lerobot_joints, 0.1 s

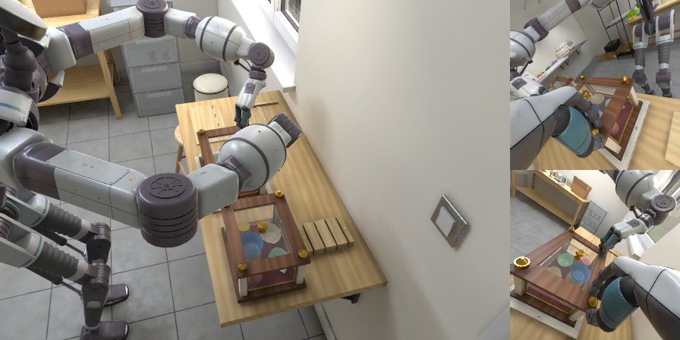R joints 118 43 -103 89 122 -54 -55, 757 -117 166, 1 -1 -100, 4 100 -1, 28, tips 22 33 153, 33 82 154, 9 82 154. L joints 115 35 -99 76 130 -78 -91, 750 116 166, 0 -1 -100, 56 83 -1, 13, tips 27 -41 153, 34 -74 154, 8 -73 154. Torso joints 461. Base. Camera 473 -1040 1067, 19 69 -70, 97 -25 1
{"right_j1.pos": 117.6, "right_j2.pos": 43.2, "right_j3.pos": -102.9, "right_j4.pos": 88.6, "right_j5.pos": 121.8, "right_j6.pos": -53.8, "right_j7.pos": -55.0, "right_grip.pos": 24, "right_thumb_x.pos": 21.6, "right_thumb_y.pos": 33.4, "right_thumb_z.pos": 152.9, "right_index_x.pos": 33.2, "right_index_y.pos": 82.4, "right_index_z.pos": 154.0, "right_middle_x.pos": 8.9, "right_middle_y.pos": 82.0, "right_middle_z.pos": 154.0, "left_j1.pos": 114.9, "left_j2.pos": 35.3, "left_j3.pos": -99.5, "left_j4.pos": 76.0, "left_j5.pos": 130.4, "left_j6.pos": -78.2, "left_j7.pos": -90.9, "left_grip.pos": 11, "left_thumb_x.pos": 26.6, "left_thumb_y.pos": -40.9, "left_thumb_z.pos": 152.8, "left_index_x.pos": 34.0, "left_index_y.pos": -74.4, "left_index_z.pos": 153.7, "left_middle_x.pos": 8.2, "left_middle_y.pos": -73.4, "left_middle_z.pos": 153.7, "t1.pos": 461.0, "forward.pos": 0.0, "left.pos": 0.0, "turn_left.pos": 0.0}

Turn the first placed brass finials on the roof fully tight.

{"right_j1.pos": 117.7, "right_j2.pos": 43.2, "right_j3.pos": -102.9, "right_j4.pos": 88.7, "right_j5.pos": 121.8, "right_j6.pos": -53.8, "right_j7.pos": -55.0, "right_grip.pos": 24, "right_thumb_x.pos": 21.6, "right_thumb_y.pos": 32.9, "right_thumb_z.pos": 152.9, "right_index_x.pos": 33.3, "right_index_y.pos": 82.8, "right_index_z.pos": 153.9, "right_middle_x.pos": 8.9, "right_middle_y.pos": 81.7, "right_middle_z.pos": 154.0, "left_j1.pos": 114.9, "left_j2.pos": 34.1, "left_j3.pos": -99.1, "left_j4.pos": 74.9, "left_j5.pos": 129.9, "left_j6.pos": -81.4, "left_j7.pos": -94.1, "left_grip.pos": 0, "left_thumb_x.pos": 21.6, "left_thumb_y.pos": -64.0, "left_thumb_z.pos": 144.8, "left_index_x.pos": 32.3, "left_index_y.pos": -65.1, "left_index_z.pos": 150.5, "left_middle_x.pos": 8.0, "left_middle_y.pos": -64.4, "left_middle_z.pos": 149.0, "t1.pos": 460.9, "forward.pos": -0.1, "left.pos": 0.0, "turn_left.pos": 0.0}
